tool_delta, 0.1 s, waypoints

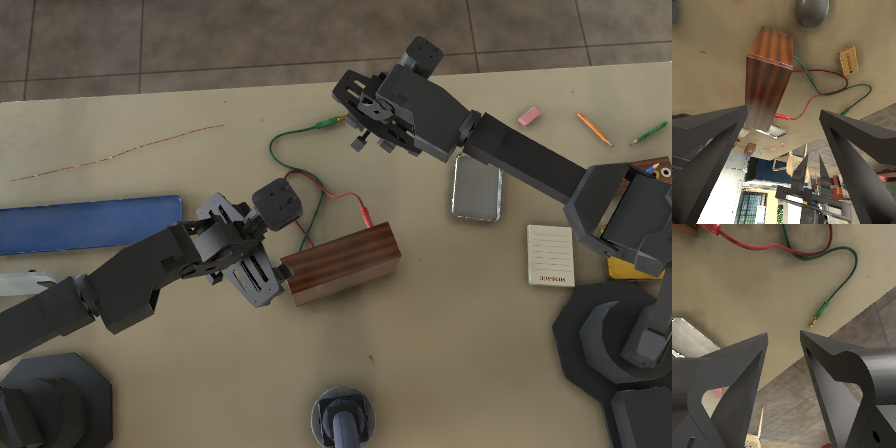R 56 806 406, -7 97 22, -81 -18 55, 29. L -87 769 205, 39 89 24, -55 2 84, 66. Camera 972, 0 95 30, 100 0 0

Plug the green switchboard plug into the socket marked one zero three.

R497537537495496524500 L505479522507491522500
